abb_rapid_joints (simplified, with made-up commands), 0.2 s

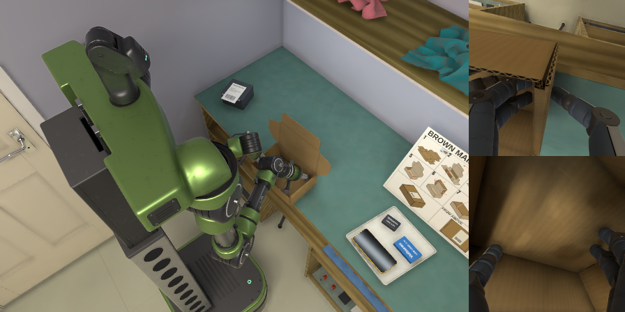R joints -30 -5 98 -36 -67 -88, 491 -29 780, 26 29 -92, -69 72 2, 113, tips 0 -65 146, 12 69 146, -12 62 148. L joints -28 -8 105 -34 -101 -56, 437 107 793, 31 -14 -94, -9 98 -17, 18, tips 0 12 143, 12 -24 146, -12 -23 146. Torso joints 641. Base. Camera -49 -636 2121, 25 52 -82, 82 -57 -11
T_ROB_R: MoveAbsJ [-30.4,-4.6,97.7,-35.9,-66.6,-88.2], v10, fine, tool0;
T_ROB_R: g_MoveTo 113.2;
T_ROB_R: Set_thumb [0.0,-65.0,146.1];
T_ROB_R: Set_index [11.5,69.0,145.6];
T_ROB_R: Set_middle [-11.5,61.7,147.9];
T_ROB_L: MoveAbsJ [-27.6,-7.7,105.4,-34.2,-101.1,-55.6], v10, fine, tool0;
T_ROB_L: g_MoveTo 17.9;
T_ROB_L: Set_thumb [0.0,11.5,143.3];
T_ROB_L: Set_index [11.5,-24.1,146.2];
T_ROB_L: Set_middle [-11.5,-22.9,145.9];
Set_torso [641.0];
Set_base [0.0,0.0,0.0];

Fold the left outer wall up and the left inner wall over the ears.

T_ROB_R: MoveAbsJ [-30.7,-4.4,95.8,-36.2,-66.9,-86.6], v50, fine, tool0;
T_ROB_R: g_MoveTo 110.5;
T_ROB_R: Set_thumb [0.0,-63.6,146.6];
T_ROB_R: Set_index [11.5,63.9,146.6];
T_ROB_R: Set_middle [-11.5,63.6,146.9];
T_ROB_L: MoveAbsJ [-27.5,-7.7,106.0,-34.2,-101.6,-56.1], v20, fine, tool0;
T_ROB_L: g_MoveTo 3.3;
T_ROB_L: Set_thumb [0.0,-3.5,136.3];
T_ROB_L: Set_index [11.5,-11.1,142.2];
T_ROB_L: Set_middle [-11.5,-9.9,141.9];
Set_torso [639.7];
Set_base [-0.1,0.0,0.0];
